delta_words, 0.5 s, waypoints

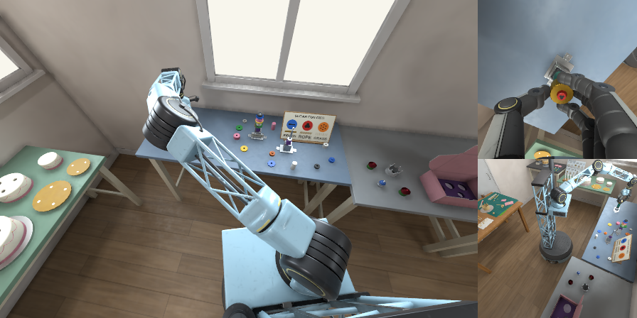R -309 735 796, -1 100 0, 34 0 -94, 37, tips 0 -23 174, 30 8 173, 0 37 179, -30 10 174. Base. Camera 1686, 0 81 59, 100 0 0

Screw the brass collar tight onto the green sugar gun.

R left 2 up 2 near 1 cw 1 close 14t500518493i500502501m500477494r500498499 B500500500
